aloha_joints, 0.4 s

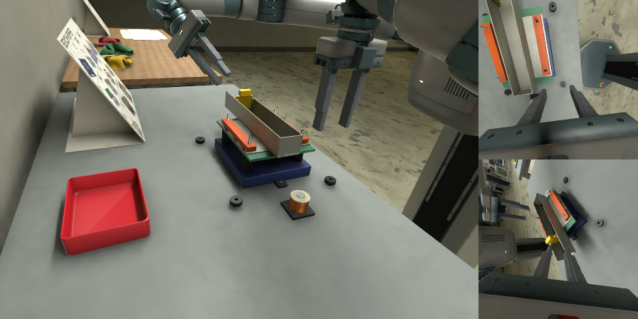R joints 92 28 -94 48 -42 113 -24, 640 -205 973, -60 47 -65, 52 -38 -76, 29. L joints 94 25 -80 128 99 -97 27, 431 60 951, 0 0 -100, -97 -24 0, 60. Torso joints 620. Base. Camera 736 569 1175, -18 -84 -51, -98 17 7
[1.634, 0.440, -1.404, 2.227, 1.730, -1.687, 0.470, 0.47, 1.606, 0.490, -1.636, 0.845, -0.735, 1.970, -0.420, 0.23, 0.620, 0.000, 0.000, 0.000]

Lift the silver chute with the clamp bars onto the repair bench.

[1.760, 0.248, -1.396, 1.784, 1.791, -1.741, 0.240, 0.58, 1.228, 0.829, -1.489, 1.026, -0.259, 1.679, -0.291, 0.20, 0.620, 0.000, 0.000, 0.000]
